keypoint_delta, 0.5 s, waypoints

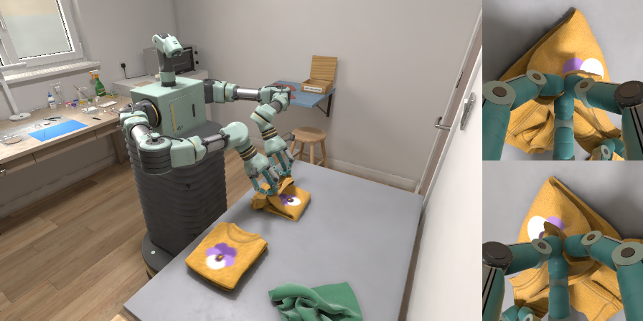R 99 605 834, 52 83 -19, -70 54 47, 1, tips 0 -9 144, 9 5 143, -7 -1 141. L 163 605 950, 38 83 -40, 74 -53 -40, 2, tips 0 9 143, 8 -3 143, -8 -3 142. Base. Camera 1483, -1 50 87, 100 2 0

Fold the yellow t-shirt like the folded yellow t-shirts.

R475539514520480486505498497t500518489i476487483m522492484 L477540515517482487502497494t500482489i477511483m523512483 B500500500
